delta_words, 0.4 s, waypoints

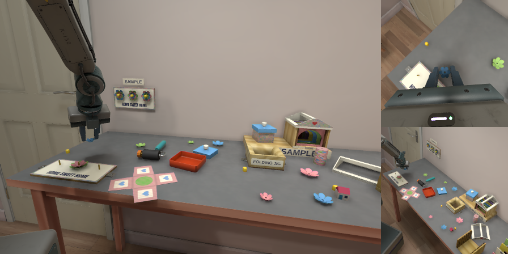R -345 208 616, -31 86 40, 79 0 62, 29. Base. Camera 294, 1 26 96, 100 -2 0

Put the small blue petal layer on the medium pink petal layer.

R left 4 down 15 near 65 ccw 11 close 2
